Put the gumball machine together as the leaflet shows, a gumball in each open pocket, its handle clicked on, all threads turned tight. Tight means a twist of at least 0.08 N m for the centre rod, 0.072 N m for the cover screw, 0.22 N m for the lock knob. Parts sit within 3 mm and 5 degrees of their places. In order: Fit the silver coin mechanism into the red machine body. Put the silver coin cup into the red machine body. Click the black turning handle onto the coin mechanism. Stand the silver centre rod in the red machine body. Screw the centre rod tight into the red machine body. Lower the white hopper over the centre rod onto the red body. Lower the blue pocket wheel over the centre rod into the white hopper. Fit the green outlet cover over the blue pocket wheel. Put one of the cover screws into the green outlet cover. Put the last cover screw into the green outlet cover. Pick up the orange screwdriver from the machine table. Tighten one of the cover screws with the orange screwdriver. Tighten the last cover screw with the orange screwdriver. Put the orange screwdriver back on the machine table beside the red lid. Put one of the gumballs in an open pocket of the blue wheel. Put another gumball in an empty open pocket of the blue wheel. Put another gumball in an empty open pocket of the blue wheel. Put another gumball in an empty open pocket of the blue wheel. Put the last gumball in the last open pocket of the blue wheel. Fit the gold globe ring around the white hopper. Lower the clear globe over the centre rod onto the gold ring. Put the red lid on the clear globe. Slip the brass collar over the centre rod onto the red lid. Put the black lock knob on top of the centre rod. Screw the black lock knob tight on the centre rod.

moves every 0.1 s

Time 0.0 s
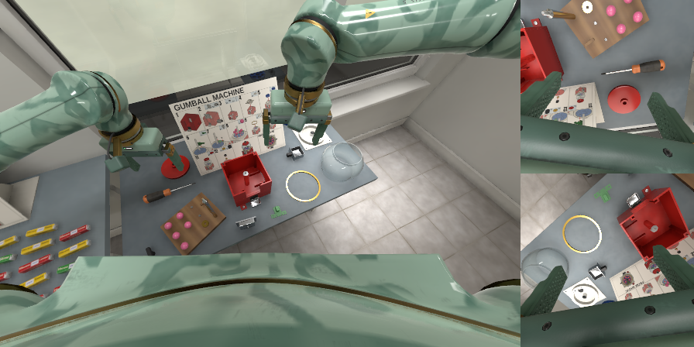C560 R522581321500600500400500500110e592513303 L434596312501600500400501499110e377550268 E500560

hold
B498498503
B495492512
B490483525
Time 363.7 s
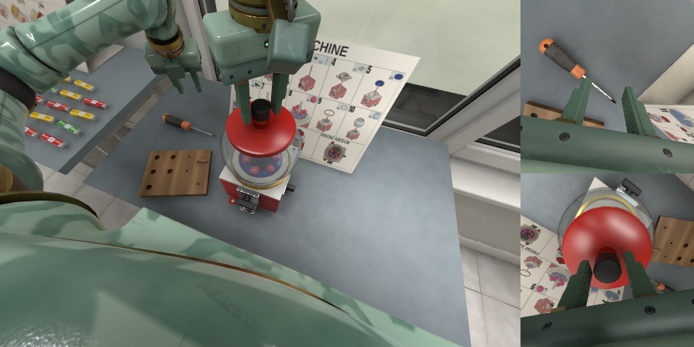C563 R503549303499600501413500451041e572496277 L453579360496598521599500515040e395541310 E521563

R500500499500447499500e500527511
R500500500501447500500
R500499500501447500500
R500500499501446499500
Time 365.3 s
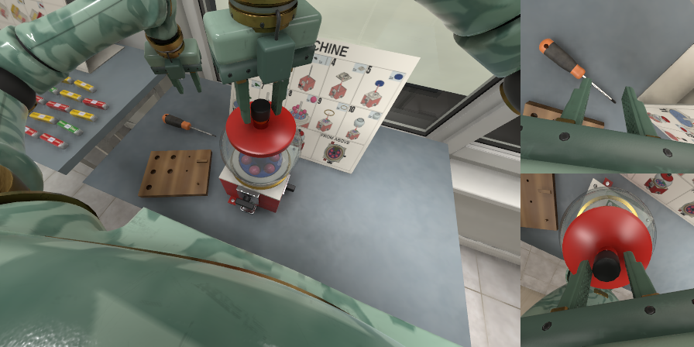C563 R503549303499600500589501545041e570515283 L453579360496598521599501515040e395541310 E521563

R500500499501449500460e501501500
R500499499501463500460
R500499499500479500469e500500500
hold
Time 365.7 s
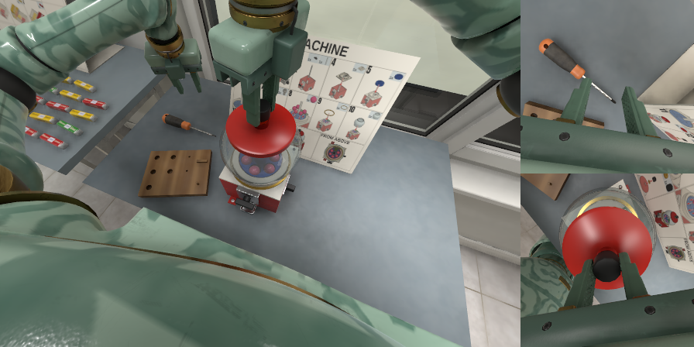C563 R503549303499600500561500579030e570516283 L453580360496598521599501515040e395541310 E521563

R500499499500498500500
hold
hold
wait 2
R500499499500521500500
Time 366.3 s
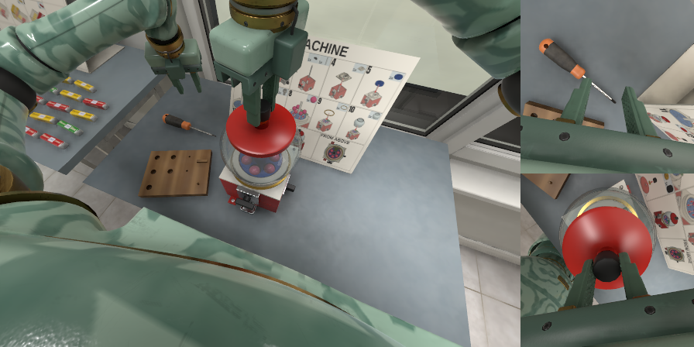C563 R503549303499600500561500579030e570516283 L453580360496598521599501515040e395541310 E521563

R500499499500543500500
R500500499499553500500
R500500499499553500500
R500500499499553500500
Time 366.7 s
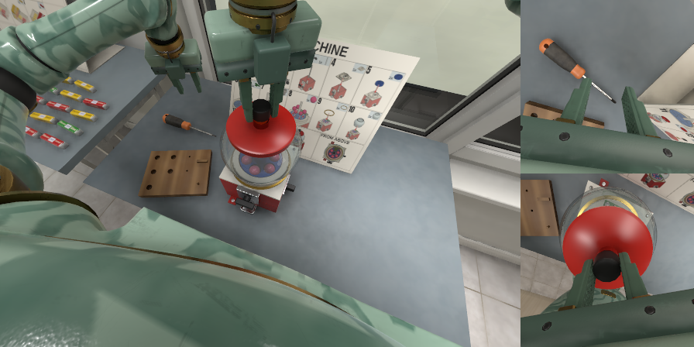C563 R503549303499600500597501526030e572506281 L453580360496598521599501515040e395541310 E521563

R500500499500554500500
R500500499500554500500
R500500499499554500500
R501500499499553500500
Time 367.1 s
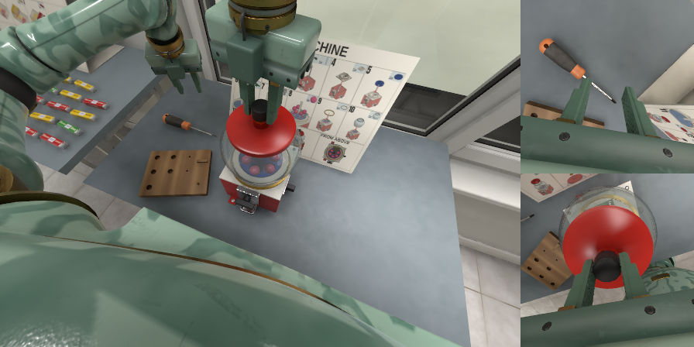C563 R503549303499600500582501442030e572495276 L453580360496598521599501515040e395541310 E521563

R501500499499553500500
R501500499499554500500
R501500499499553500500
R501500499499553499500e491482489
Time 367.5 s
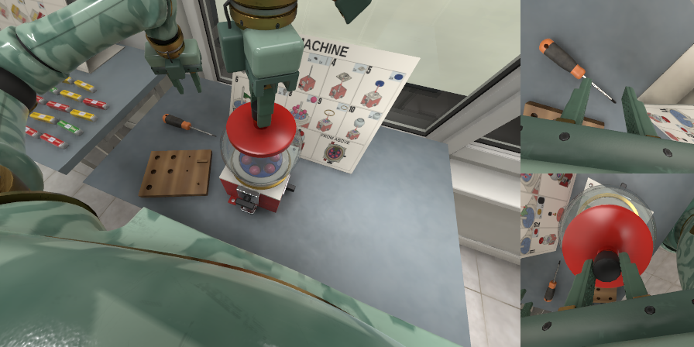C563 R503549303498600501518501402030e569486271 L453580360496598521599500515040e395541310 E521563

R501500499499553499500e493490494
R501500498499554499500e498497498
R501500498499553500500e499498499
R501500498499553500500e499498499
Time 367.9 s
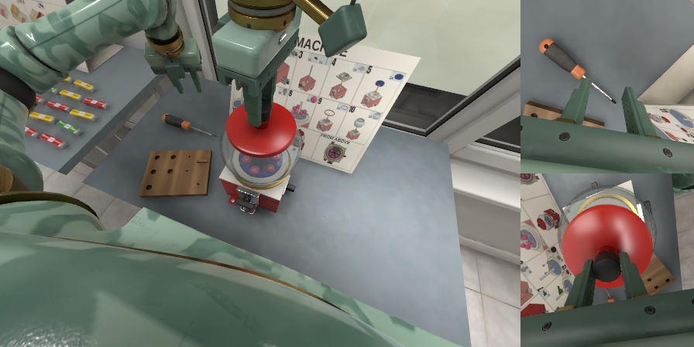C563 R503549303499600501452501412030e568482269 L453579360496598521599500515040e395541310 E521563

R501500498499553500500e500499499
R501500498498554500500e501502501
R501500498498553501500e501502501
R501500497499554501500e502502501
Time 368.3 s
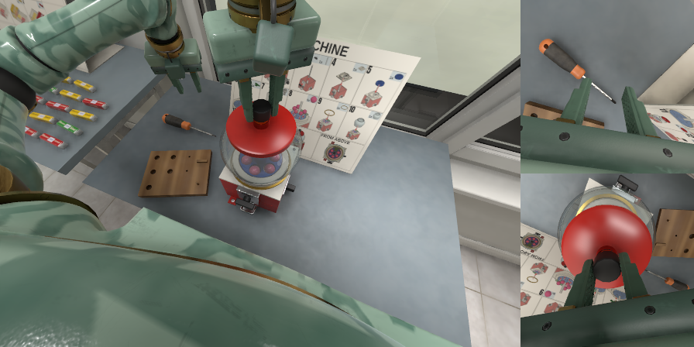C563 R503549303500600501402500479030e567482269 L453579359496598521599500515040e395541310 E521563

R500500497499554501500e502502501
R500500497499553501500e503502501
R500500497499550501512e502501501
R500500497499536501500e503503502
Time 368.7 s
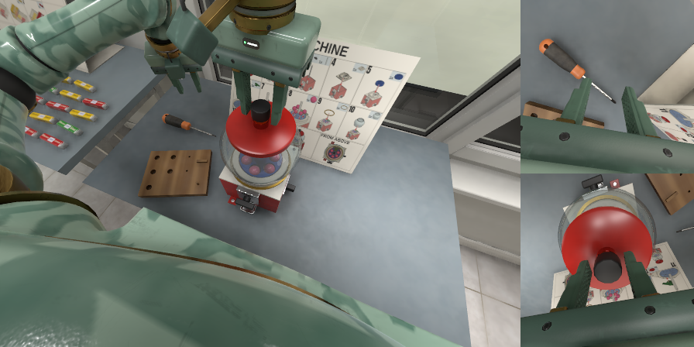C563 R504549303500600500414500551042e567482269 L453580360496598521599500515040e395541310 E521563

R500499499500521501500e504505503
R500500500500509501500
hold
hold
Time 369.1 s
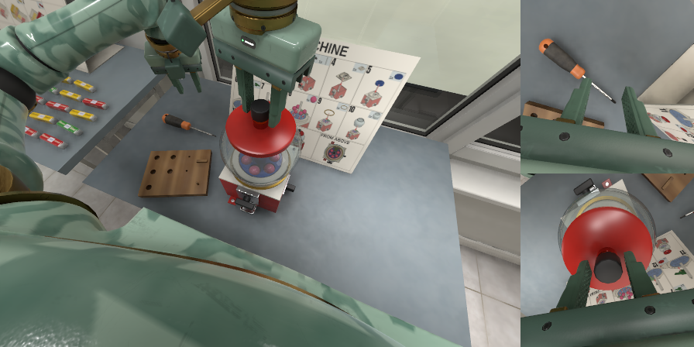C563 R504549303499600500421499561042e568483270 L453579360496598521599501515040e395541310 E521563

hold
R500499499500478499500
R500499499501457499500
R500500500501447500500
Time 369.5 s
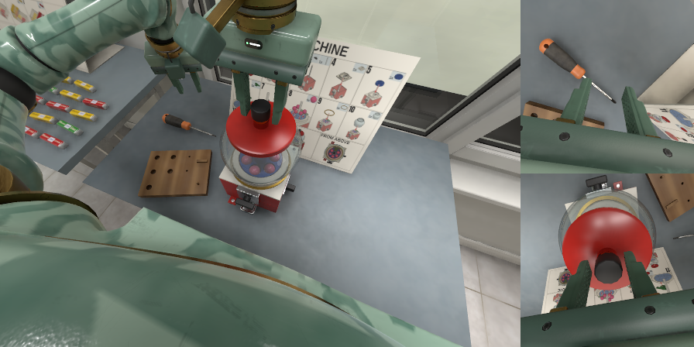C563 R504549303500600501403499526042e569487272 L453579360496598521599500515040e395541310 E521563

R500500500500446500500
R500500500500446500500
R499499499501447500500e504528513
R500499499501446499500
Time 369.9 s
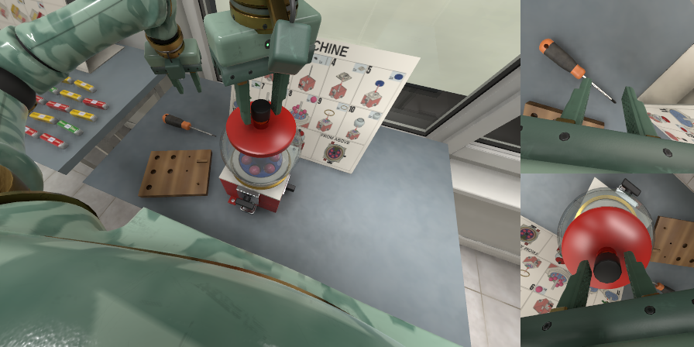C563 R503549303499600500413499451042e572498277 L453580360496598521599501515040e395541310 E521563

R500500499501447499500
R500500500500446499500
R500500500500447499500e496527509
R500500499501447500500
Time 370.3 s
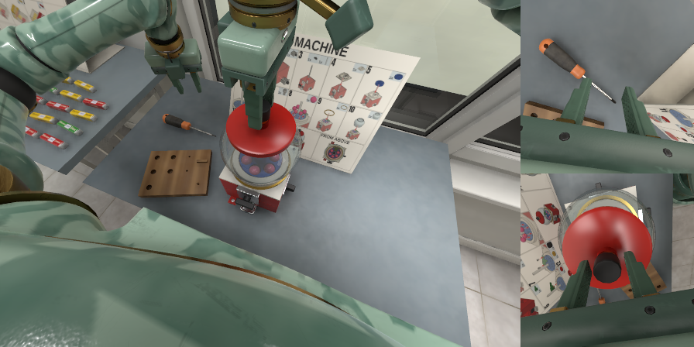C563 R503549303499600500472500404042e572508281 L453579360496598521599501515040e395541310 E521563

R500500499501447500500
R500499499501446499500e495516504
R499500499501446499500e496507502
R499500499501446499500e500501500
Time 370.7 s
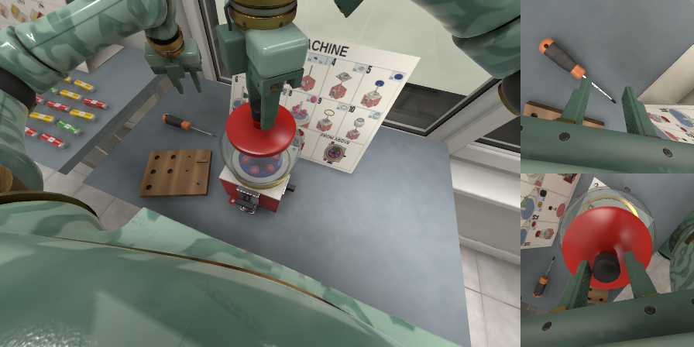C563 R503549303499600501547501412042e570516283 L453579360496598521599500515040e395541310 E521563

R500500499500447500500e500499500
R501499499500447500500e500500500
R500499500501447500500e500500500
R500499500501446500500e500500500
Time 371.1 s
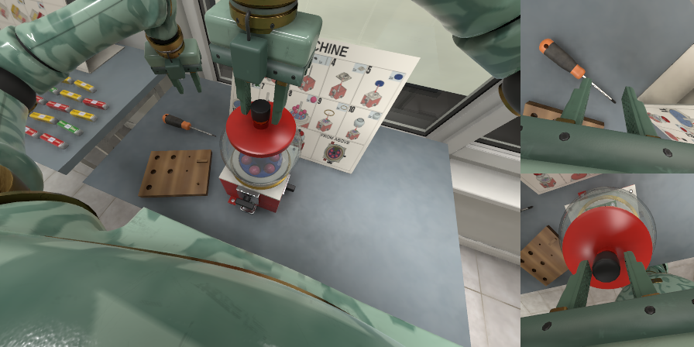C563 R503549303499600500595501469042e570516283 L453579360496598521599501515040e395541310 E521563

R500500499501446499500e500500500
R500500499501447499500e500501500
R500500499501447500500e501501500
R500499499500446500500e501501500
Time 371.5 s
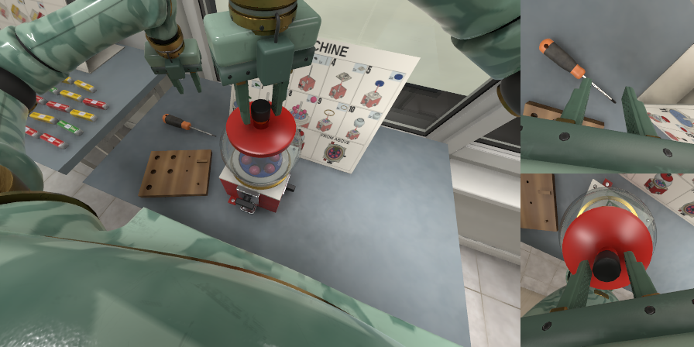C563 R503549303499600501594500535042e570516283 L453579360496598521599500515040e395541310 E521563

R500499500500448500460e500500500
R500499500500462500460
R500500499501479500469e500499500
hold
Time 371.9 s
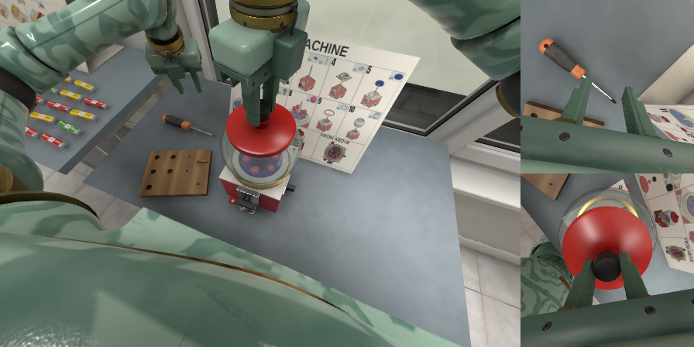C563 R503549303499600501560500580031e570516283 L453579360496598521599501515040e395541310 E521563

R500500499500498500500
hold
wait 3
R500500499500521500500
R500500499499543500500
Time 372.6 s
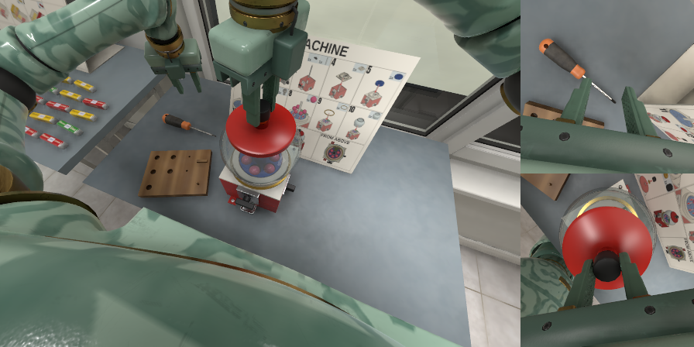C563 R503549303499600501567500574031e571514283 L453579360496598521599501515040e395541310 E521563

R500500499499554500500
R500500499499554500500
R500500499499554500500
R500500499499554500500
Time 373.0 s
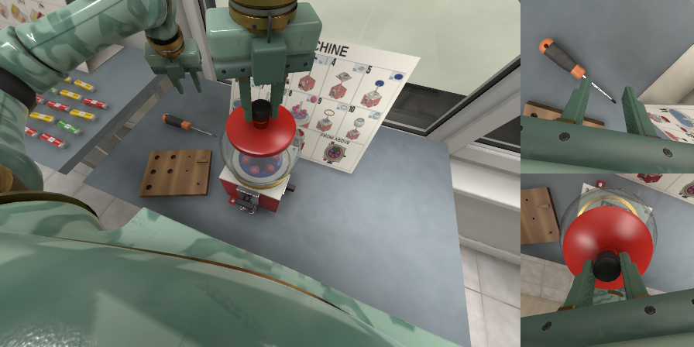C563 R503549303499600500600501506031e572503280 L453579360496598521599501515040e395541310 E521563

R500500499499553500500
R500500499499554500500
R501500499499554500500
R501500499499553500500
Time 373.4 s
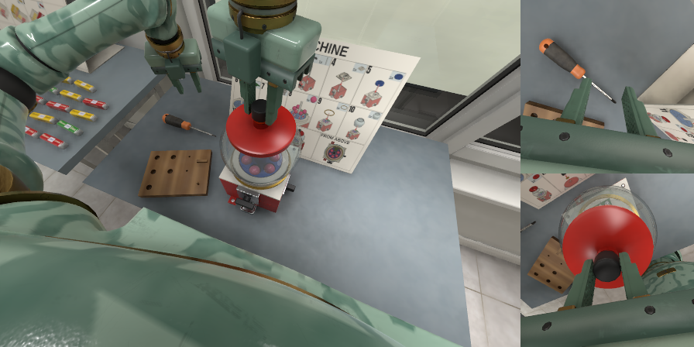C563 R503549303499600500576501435031e571493275 L453579360496598521599501515040e395541310 E521563

R501500499499554499500
R501500499499553499500
R501500499499554499500e490481489
R501500499499553500500e494491495
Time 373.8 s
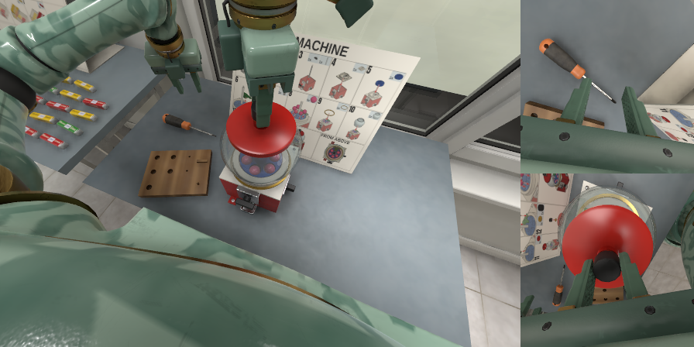C563 R503549303499600501518501402031e568484270 L453579360496598521599500515040e395541310 E521563

R501500498499553500500e498498499
R501500498499553500500e498498499
R501500498499553500500e498498499
R501500498499554500500e500500500
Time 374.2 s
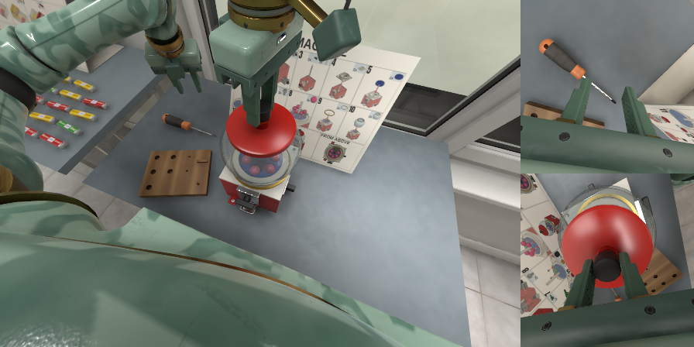C563 R503549303499600501444501417031e567482269 L453579360496598521599500515040e395541310 E521563

R501500498498554501500e501502501
R501500498498553501500e501502501
R501500498499553501500e502502501
R500500497499554501500e501502502
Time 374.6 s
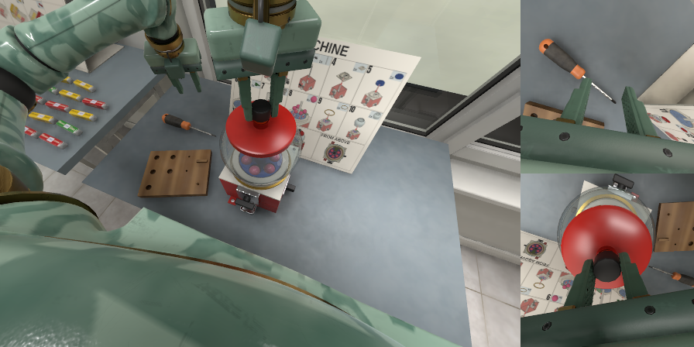C563 R503549303500600501402500479031e567482269 L453579359496598521599501515040e395541310 E521563

R500500498499554501500e501501501
R500500498499551501511e501500500
R500500498500536501500
R500500498500521501500e503502501
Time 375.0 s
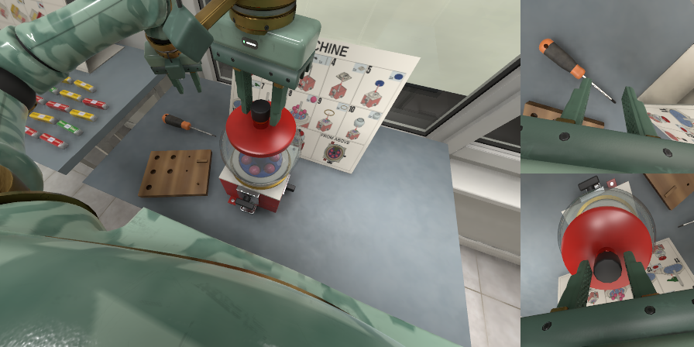C563 R504549303500600501416499554042e567481269 L453579360496598521599501515040e395541310 E521563

hold
R500500499500502500500
hold
hold
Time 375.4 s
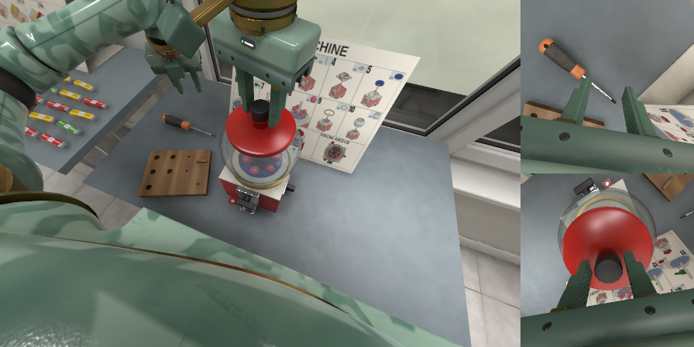C563 R504549303499600501421499561042e567482269 L453579360496598521599501515040e395541310 E521563

hold
hold
R500499499500478500500
R500499499500457500500
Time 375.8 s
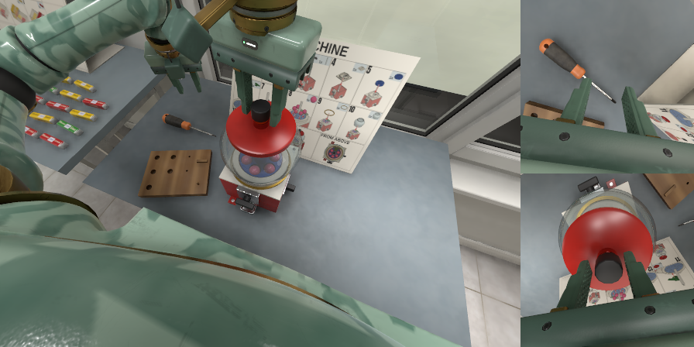C563 R504549303499600501410499543042e568483270 L453579360496598521599500515040e395541310 E521563

R500500500500447500500
R500500500501447500500
R500499500501446499500
R500499499501447499500
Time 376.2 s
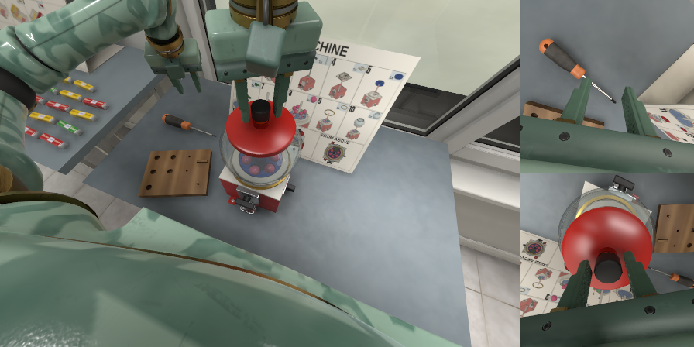C563 R504549303499600501405500469042e571494275 L453579360496598521599501515040e395541310 E521563

R499500499500447499500
R500500499500446500500e501527511
R500500500500446500500
R500500500501447500500e499527509
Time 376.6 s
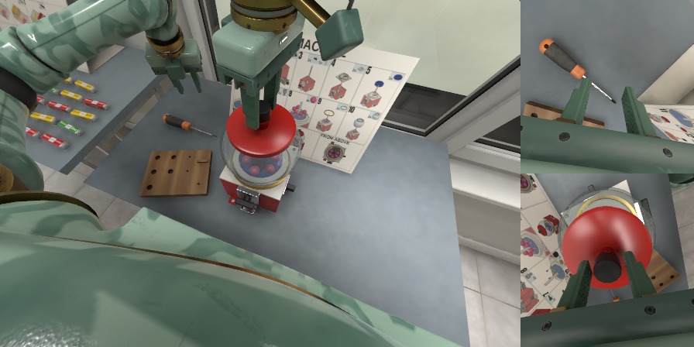C563 R504549303499600500454500411042e572505280 L453580360496598521599501515040e395541310 E521563

R500500499501446499500
R500500499501447499500e496525507
R500499499501447499500
R500500499501447500500e496515504
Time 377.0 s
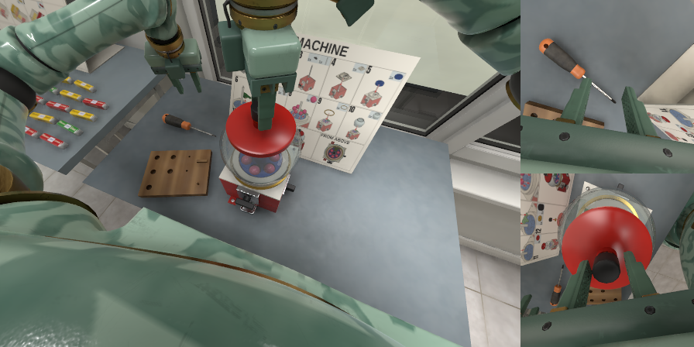C563 R504549303499600500529501404042e571515283 L453579360496598521599501515040e395541310 E521563

R500500500501447500500e499504501
R500500499501446499500e499500500
R500499499501446499500e499499500
R499499499500446499500e499500500
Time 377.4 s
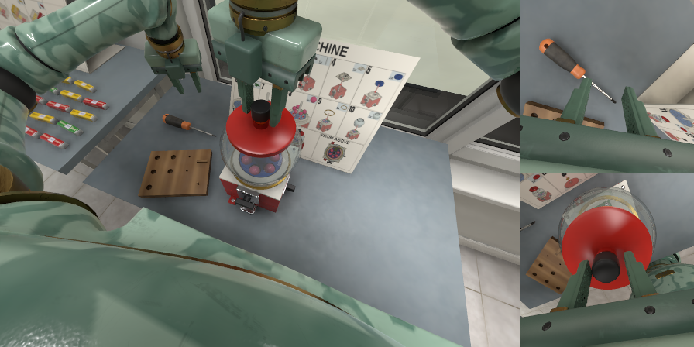C563 R504549303499600501588501452042e570516283 L453579360496598521599500515040e395541310 E521563

R500500500500446500500e501501500
R500500499501447500500e500498500
R500500499501447500500e502496499
R500499499501447500500e500498500
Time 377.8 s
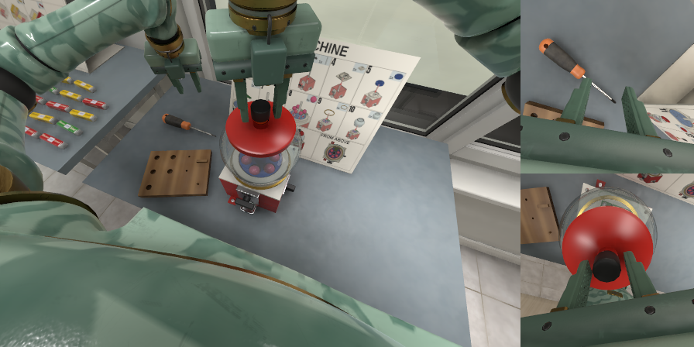C563 R503549303499600501597501526042e570515283 L453579360496598521599501515040e395541310 E521563

R500499500500445500500e500500500
R500500500500448499460e500502500
R500499500501463500460
R500499499501479500467e501501500
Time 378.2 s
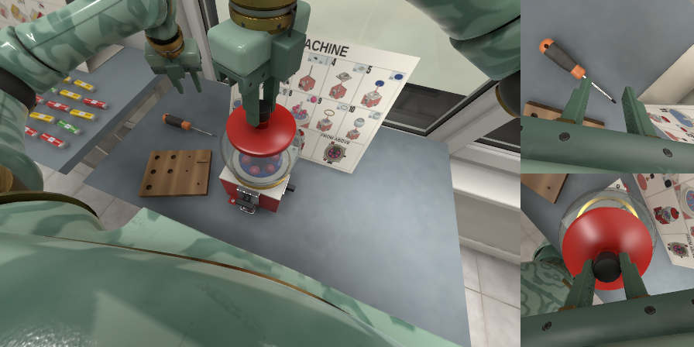C563 R503549303499600500563500578030e570516283 L453579360496598521599500515040e395541310 E521563

R501499499500492500500
hold
R500499499500500500500
hold
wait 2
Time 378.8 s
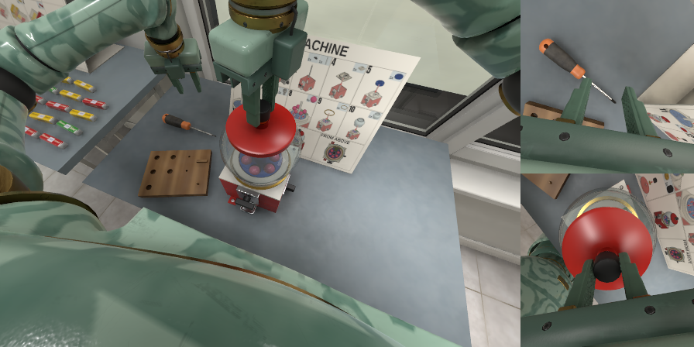C563 R503549303499600500559500580030e570516283 L453579360496598521599501515040e395541310 E521563

R500500499500522500500
R500500499500543500500
R500500499499552500500
R500500499499554500500
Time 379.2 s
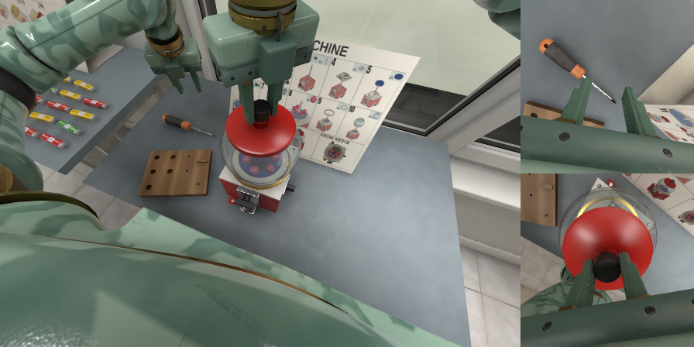C563 R503549303499600500590500543030e571509281 L453579360496598521599501515040e395541310 E521563

R500500499499554500500
R500500499500553500500
R500500499500553500500
R501500499499554500500
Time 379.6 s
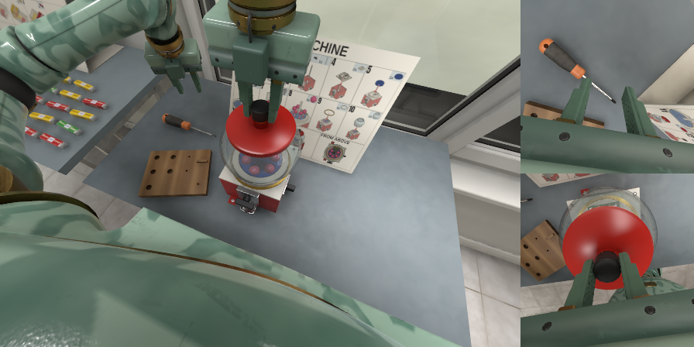C563 R503549303499600501591501460030e572498277 L453579360496598521599501515040e395541310 E521563

R500500499499554500500
R500500499499554500500
R501500499499553500500
R501500499499554500500
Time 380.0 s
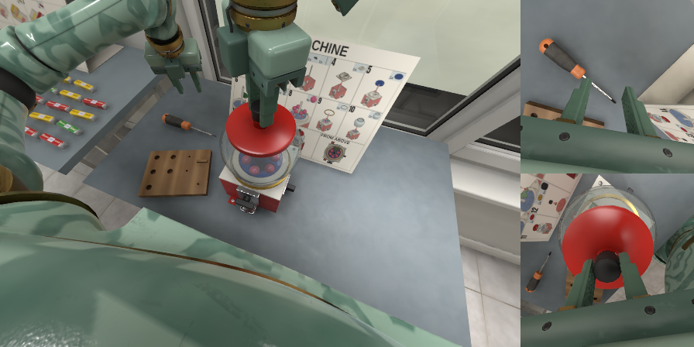C563 R503549303498600500537501407030e570488273 L453579360496598521599501515040e395541310 E521563

R501500499499554499500e491481489
R501500498499553499500e494490494
R501500498499553500500e498498499
R501500498499554500500e500501501
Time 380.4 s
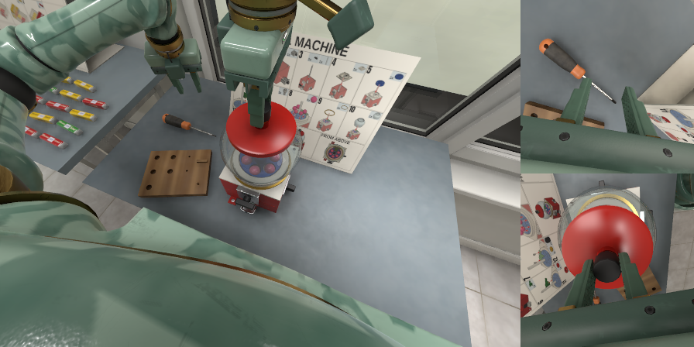C563 R503549303499600501461501408030e568483269 L453579359496598521599500515040e395541310 E521563

R500500498499553500500e498498499
R500500498499553500500e498498499
R500500498499553501500e500500500
R501500498499553501500e502502501
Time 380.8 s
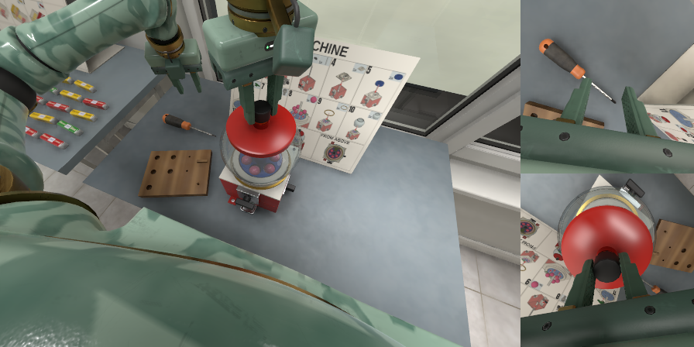C563 R503549303500600501408500461030e567482269 L453580360496598521599501515040e395541310 E521563

R500500498499553501500e502502501
R500500498499553501500e502502501
R500500498499553501500e502502501
R500500498499551501512e502502501
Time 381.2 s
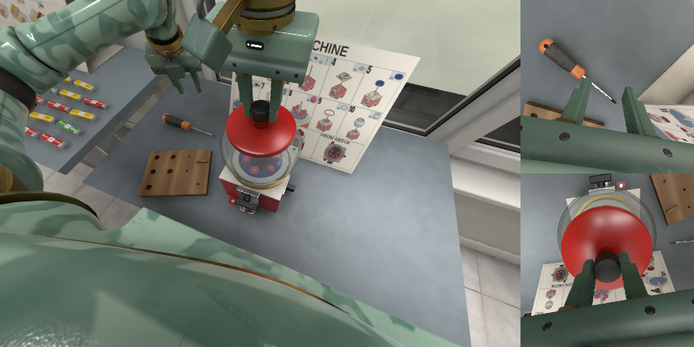C563 R504549303500600501407500536030e567482269 L453579360496598521599500515040e395541310 E521563

R500500498499537501500e503503502
R500500498500521501500e504505503
R500499499500509501500
hold
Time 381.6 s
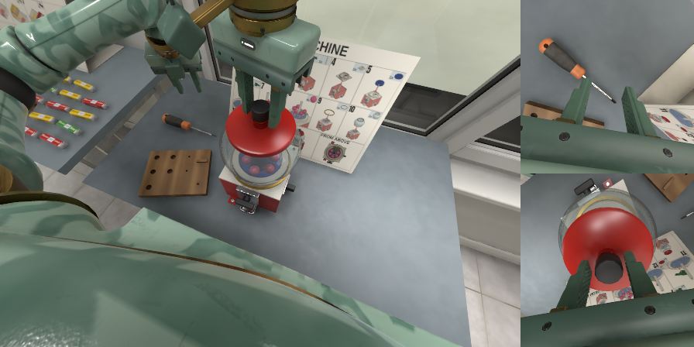C563 R504549303499600500421499561042e568483270 L453579359496598521599501515040e395541310 E521563

R500499500
hold
hold
hold
R500499499500478500500
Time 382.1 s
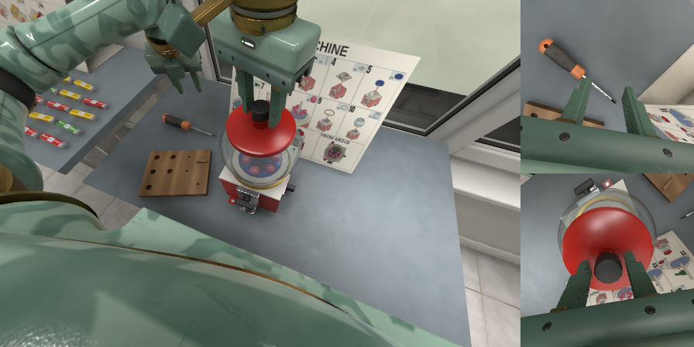C563 R504549303499600500421499561042e568483270 L453579360496598521599501515040e395541310 E521563

R500499499501457500500
R500500500501447500500
R500500500501446499500
R500500499501447499500
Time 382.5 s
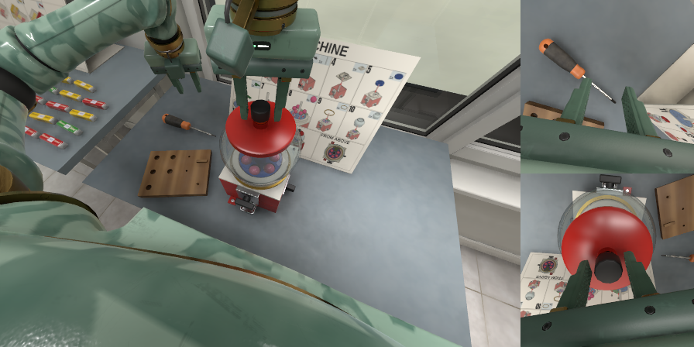C563 R503549303499600500400499506042e571492275 L453579359496598521599501515040e395541310 E521563

R500500499500447500500
R500500499500446500500e501528512
R500500500501446499500
R499500499501446499500
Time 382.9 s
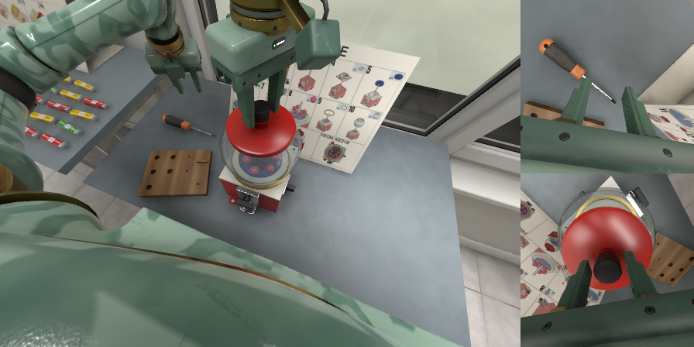C563 R504549303499600500424499435042e572503279 L453579360496598521599501515040e395541310 E521563

R499499499501447499500e496527509
R500499500500447500500
R500500500500447500500
R500500499501447499500
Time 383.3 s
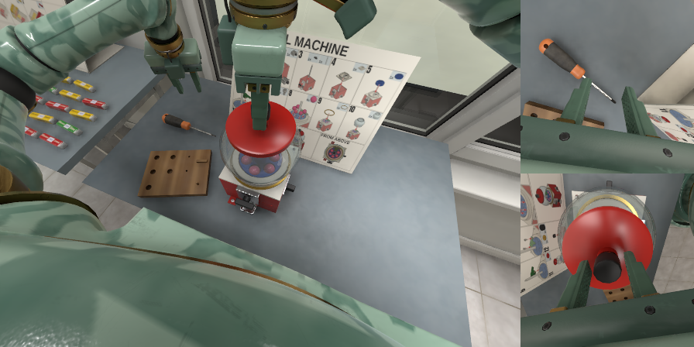C563 R503549303499600500500500400042e571513282 L453579359496598521599501515040e395541310 E521563

R500500499501446499500e497509502
R500500499501447499500e500500500
R500500499501446500500e502497499
R500499499501446500500e500500500
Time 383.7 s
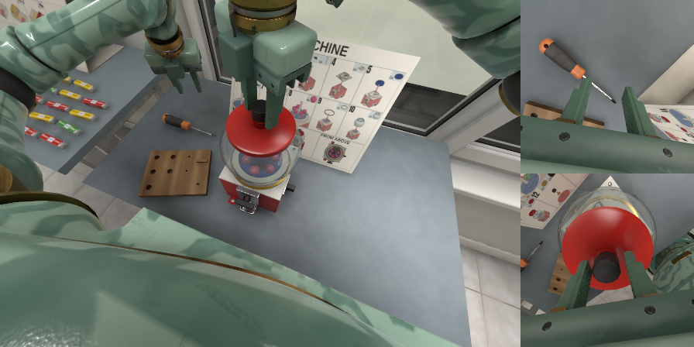C563 R503549303499600500570501429042e570516283 L453579359496598521599501515040e395541310 E521563

R500499499501447500500e500499500
R500500499500447499500e500499500
R500500500500446499500e499499500
R500499500501446500500e500500500
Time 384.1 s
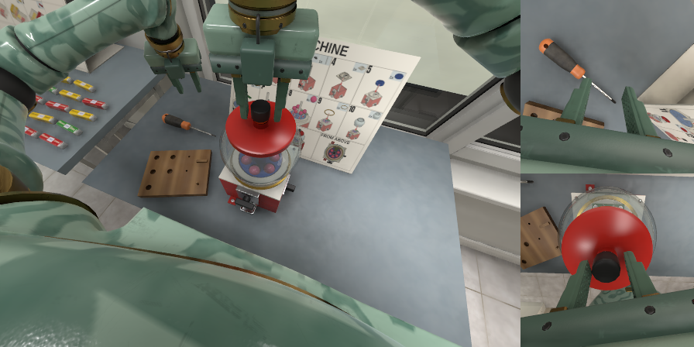C563 R503549303500600500599500488042e570515283 L453579359496598521599501515040e395541310 E521563

R500499499501446500500e501501500
R500500499501447500500e500501500
R500500499500449500460e500500500
R500499499500463500460
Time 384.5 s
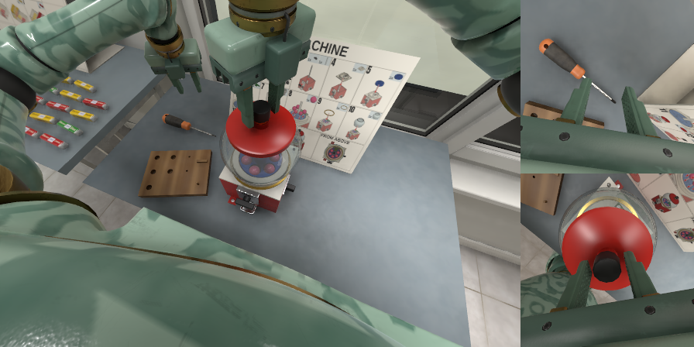C563 R503549303499600500573500568034e570516283 L453579360496598521599500515040e395541310 E521563

R500499500500480500466
R500499500500491500500
hold
hold
